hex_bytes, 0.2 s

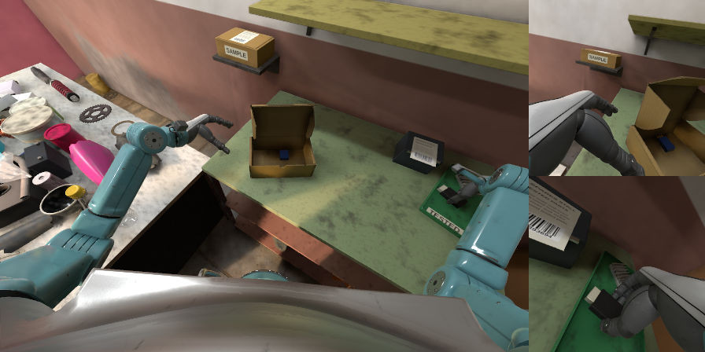R 629 520 253, 0 100 1, 89 0 46, 35, tips 15 18 124, 21 67 126, 4 68 125. L -118 408 415, 78 62 4, 4 2 -100, 96, tips 15 12 123, 21 -101 126, 4 -106 125. Base. Head 4 57. Camera 1339, 0 84 54, 100 0 0

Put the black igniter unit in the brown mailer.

7EB7E4747800800800CA7800800800800800800800800800800800800800800800000800800800800800800800800800800800800800800
